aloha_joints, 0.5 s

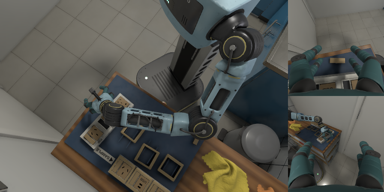R joints -10 43 54 133 -71 94 -121, 359 -300 409, 52 70 -49, 82 -57 5, 112, tips 19 -66 131, 19 66 131, -19 66 131, -19 -66 131. L joints 35 31 -52 87 75 -57 44, 504 30 87, 14 -66 -74, -98 -21 0, 69, tips 19 43 131, 19 -43 131, -19 -43 131, -19 43 131. Torso joints 736. Base. Camera 463 343 987, -15 -23 -96, -86 51 2
[0.617, 0.543, -0.911, 1.522, 1.308, -0.990, 0.759, 0.62, 0.019, 0.043, 0.131, 0.019, -0.043, 0.131, -0.019, -0.043, 0.131, -0.019, 0.043, 0.131, -0.183, 0.745, 0.935, 2.327, -1.238, 1.633, -2.106, 1.00, 0.019, -0.066, 0.131, 0.019, 0.066, 0.131, -0.019, 0.066, 0.131, -0.019, -0.066, 0.131, 0.736, 0.000, 0.000, 0.000]

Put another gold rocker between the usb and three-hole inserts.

[0.616, 0.527, -0.925, 1.514, 1.292, -0.987, 0.759, 0.63, 0.019, 0.043, 0.131, 0.019, -0.043, 0.131, -0.019, -0.044, 0.131, -0.019, 0.043, 0.131, -0.184, 0.744, 0.934, 2.327, -1.239, 1.632, -2.107, 1.00, 0.019, -0.066, 0.131, 0.019, 0.066, 0.131, -0.019, 0.066, 0.131, -0.019, -0.066, 0.131, 0.736, 0.000, 0.000, 0.000]
